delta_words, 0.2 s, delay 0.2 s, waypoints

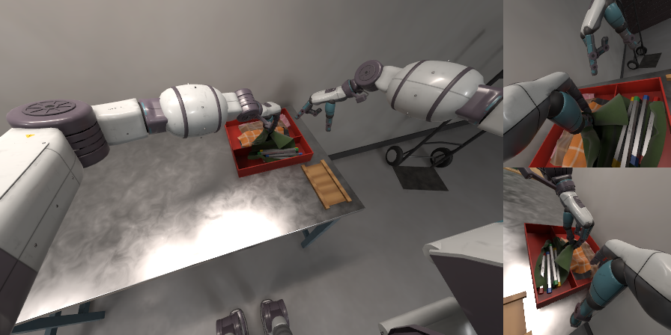R 268 523 619, -11 99 -8, -87 -5 49, 85, tips 22 -14 152, 22 129 153, 8 54 93. L 92 560 622, 13 98 15, -61 20 -77, 0, tips 20 -48 151, 25 -66 153, 8 -56 79. Base. Head -14 55. Camera 673, 0 81 58, 100 0 0

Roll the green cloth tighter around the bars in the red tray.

R right 10 near 30 cw 6 tipright 8 open 1t500500500i499500501m500500501 L right 0t505472488i505526488m500500500 B500500500 E501500
